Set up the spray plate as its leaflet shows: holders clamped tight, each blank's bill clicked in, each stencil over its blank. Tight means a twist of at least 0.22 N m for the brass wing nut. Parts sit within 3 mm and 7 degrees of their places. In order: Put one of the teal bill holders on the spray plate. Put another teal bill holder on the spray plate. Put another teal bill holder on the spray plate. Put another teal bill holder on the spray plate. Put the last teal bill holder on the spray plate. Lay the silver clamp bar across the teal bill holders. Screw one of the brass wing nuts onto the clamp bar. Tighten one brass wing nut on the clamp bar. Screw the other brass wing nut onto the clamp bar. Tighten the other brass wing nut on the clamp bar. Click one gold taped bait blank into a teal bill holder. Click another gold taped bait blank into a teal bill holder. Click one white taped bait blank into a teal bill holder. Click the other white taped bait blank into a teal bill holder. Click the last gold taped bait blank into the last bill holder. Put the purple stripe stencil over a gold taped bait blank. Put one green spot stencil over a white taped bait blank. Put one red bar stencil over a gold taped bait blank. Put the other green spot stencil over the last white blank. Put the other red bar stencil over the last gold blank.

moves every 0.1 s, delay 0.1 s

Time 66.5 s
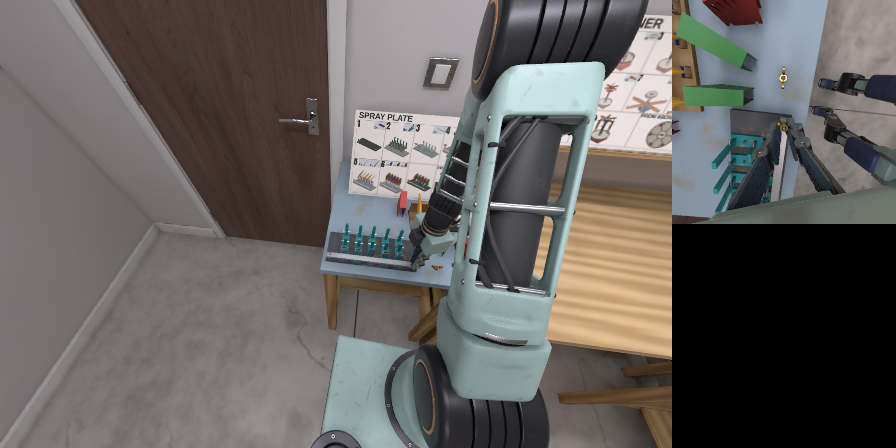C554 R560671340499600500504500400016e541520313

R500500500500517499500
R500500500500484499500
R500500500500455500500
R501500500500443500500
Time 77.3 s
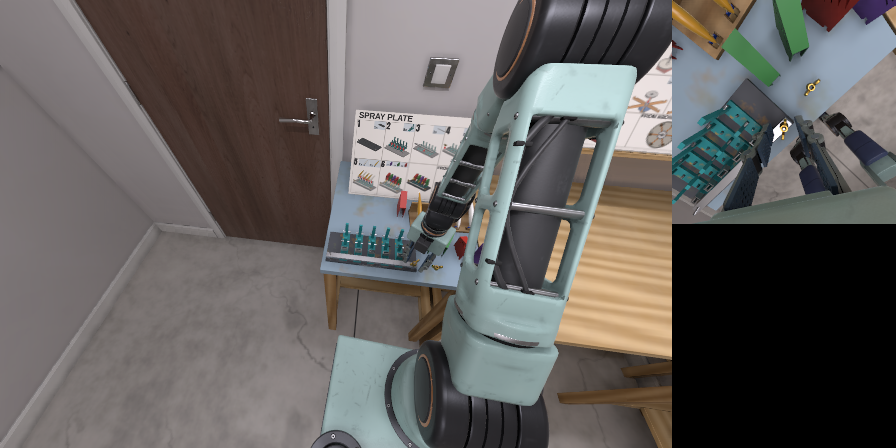C554 R560672340501600500590499456039e549520311

R500500500500441500500
R500500500500442500500
R500500500500442500500
R500500500500442500500
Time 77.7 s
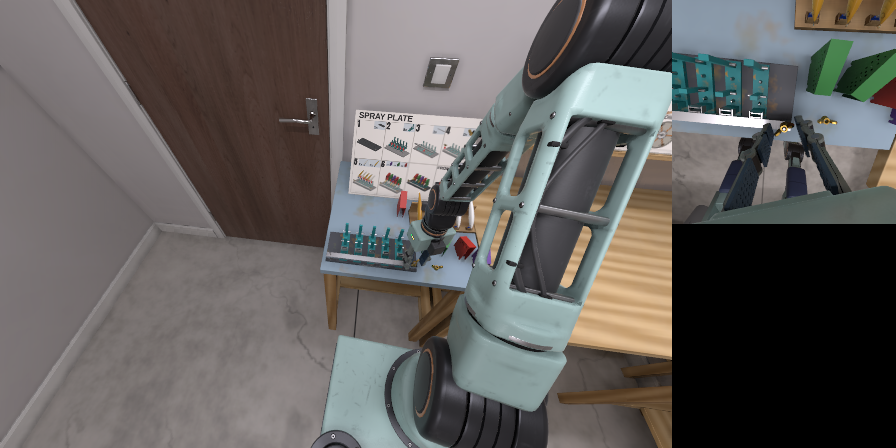C554 R560672340501600500595499533039e555520310

R500500500500442500500
R500500500500442500500
R500500500500446500500
R500500500500467500500
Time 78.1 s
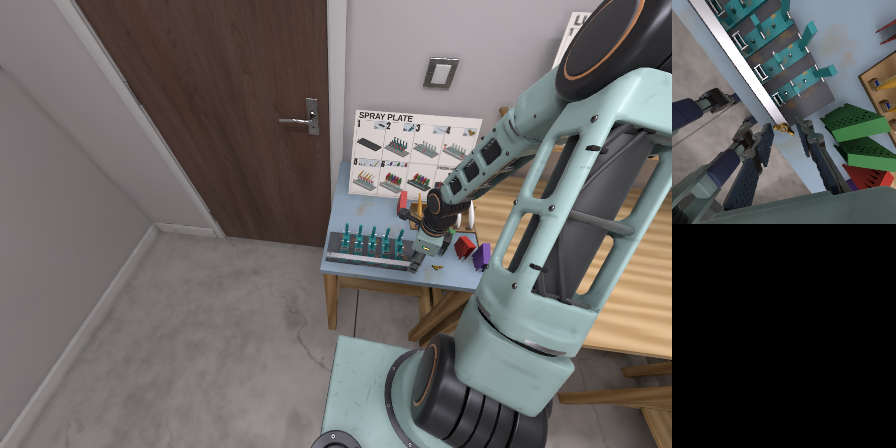C554 R560672340501600501525499597039e564521307

R500500500500489500500
hold
hold
R500500500500502500461
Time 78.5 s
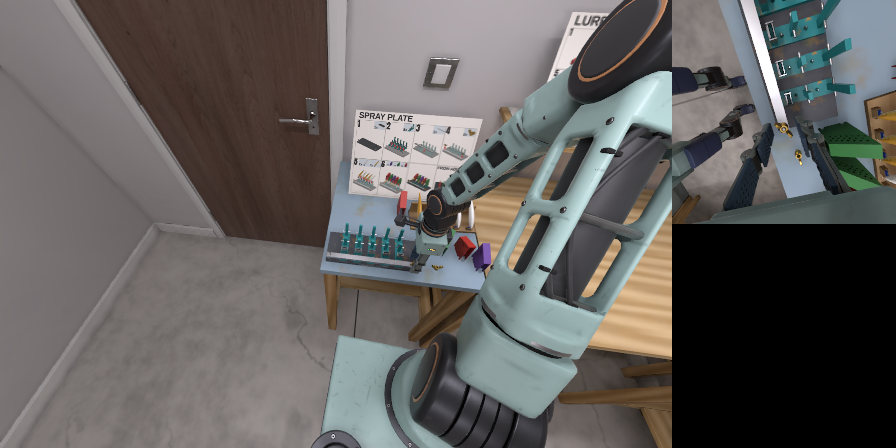C554 R560672340501600501515499599039e565521307

R500500500500508500500
R500500500500527500500
R500500500500546500500
R500500500500555500500
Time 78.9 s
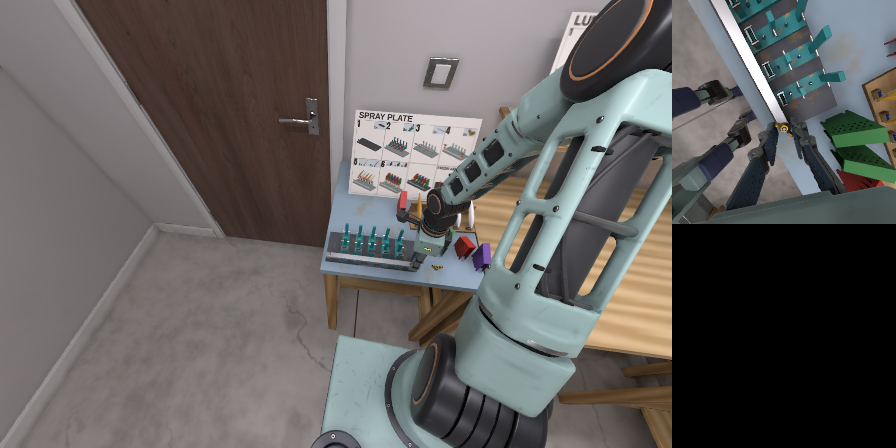C554 R560672340501600500552499586014e562520308

R500500500500556500500
R500500500500556500500
R500500500500556500500
R500500500499556500500
